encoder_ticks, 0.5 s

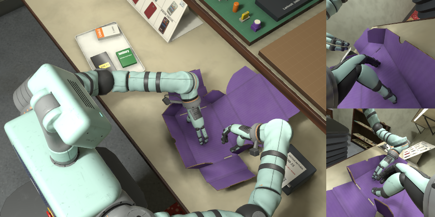R joints 66 41 -56 68 145 -98 -22, 489 -116 117, -35 3 -94, -1 100 3, 22, tips 13 22 104, 18 57 105, 3 57 105. L joints 47 23 -39 78 101 -87 -31, 472 26 12, 0 -3 -100, 11 99 -3, 81, tips 11 12 103, 18 -89 104, 3 -91 105. Torso joints 295. Base. Camera -35 -471 1312, 31 42 -85, 81 -59 0
2803,2520,1413,2827,3695,938,1800,22,13,22,104,18,57,105,3,57,105,2581,2314,1599,2937,3201,1055,1696,81,11,12,103,18,-89,104,3,-91,105,295,0,0,2048

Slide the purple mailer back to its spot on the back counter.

2796,2525,1415,2844,3686,943,1794,22,12,22,104,18,56,105,3,56,105,2475,2369,1577,3157,3062,1128,1895,80,15,10,104,18,-88,104,4,-88,105,295,0,0,2048
